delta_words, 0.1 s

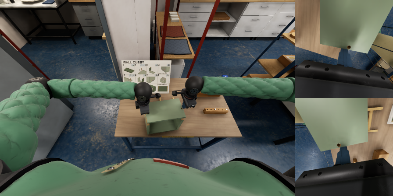R 233 627 374, 1 100 0, -15 0 99, 0. L -23 627 333, -1 100 0, 15 0 -99, 0. Base. Head 0 54. Camera 859, 0 82 58, 100 0 0

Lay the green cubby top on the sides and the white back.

R left 3 down 4 near 2 tipleft 1 open 1 L right 4 down 4 near 1 tipright 1 open 1 B500500500
